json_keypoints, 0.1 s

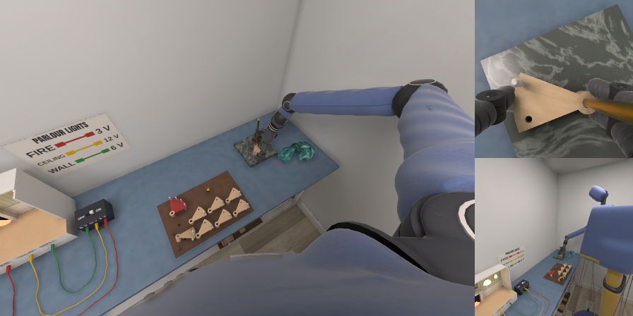R 769 -308 52, 5 40 -92, 98 -18 -2, 77, tips 0 -52 176, 15 46 178, -15 51 178. Base. Head -14 54. Camera 127 -26 933, 56 -14 -82, -25 -97 0
{"arm": {"points": [762.9, -356.0, 161.7, 721.2, -299.2, 53.1, 817.0, -316.9, 50.8], "thumb": [0.0, -51.7, 176.4], "index": [15.2, 45.7, 178.1], "middle": [-15.2, 50.7, 177.8]}, "base": [0.0, 0.0, 0.000], "head": [-0.251, 0.948]}

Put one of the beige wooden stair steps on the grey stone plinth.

{"arm": {"points": [763.3, -356.5, 160.9, 720.6, -299.3, 52.3, 818.4, -317.5, 49.9], "thumb": [0.0, -53.5, 176.5], "index": [15.2, 47.2, 178.1], "middle": [-15.2, 52.2, 177.8]}, "base": [0.0, 0.1, 0.000]}
